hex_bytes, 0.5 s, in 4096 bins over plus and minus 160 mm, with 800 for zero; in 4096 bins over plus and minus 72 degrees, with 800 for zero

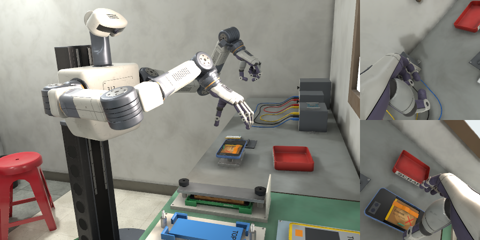R 160 285 1007, 0 100 0, 93 0 -36, 94, tips 15 -7 124, 21 101 125, 4 102 125, -12 102 122, -28 101 104. L 291 199 1340, 0 100 0, -82 0 57, 9, tips 18 -29 107, 18 -62 108, 6 -43 74, -10 -40 66, -21 -39 59. Base. Camera 1235, -1 25 97, 100 5 0

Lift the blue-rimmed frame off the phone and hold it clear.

8167F39228007FA7EF051800800800800800800800800800800800800800800800800800800800800800F997FF7CF7FB80180A8058018028018018027F57FB7FF80A800800800
